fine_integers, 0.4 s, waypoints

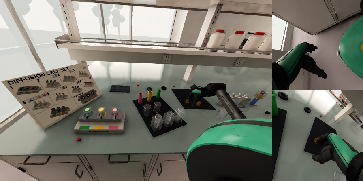R 336 -702 918, 1 2 -100, 76 -65 -1, 40, tips 15 20 125, 23 74 125, 6 74 125, -10 40 66, -22 39 60. L 131 312 419, -13 16 -98, -99 7 14, 96, tips 15 12 123, 21 -106 124, 4 -106 125, -13 -107 122, -28 -104 102. Base. Head -32 28. Camera 121 -49 1344, 70 -47 -54, -53 -85 5
33561,-70167,91817,-28335,-13145,-255,3962,1491,1955,12458,2348,7442,12515,589,7392,12529,-980,4025,6576,-2166,3911,5986,13102,31234,41873,-21132,22835,3270,9600,1505,1203,12307,2108,-10570,12422,399,-10624,12529,-1253,-10689,12155,-2814,-10439,10220,0,0,0,-5578,4897

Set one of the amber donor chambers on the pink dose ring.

39149,-76215,92565,-29867,-9692,-39,3977,1501,1935,12460,2346,7410,12527,591,7348,12483,-986,3963,6613,-2094,3897,5972,13111,31232,41869,-21134,22833,3264,9600,1501,1201,12308,2111,-10566,12423,400,-10620,12530,-1255,-10689,12155,-2816,-10437,10223,0,0,2,-5578,4897
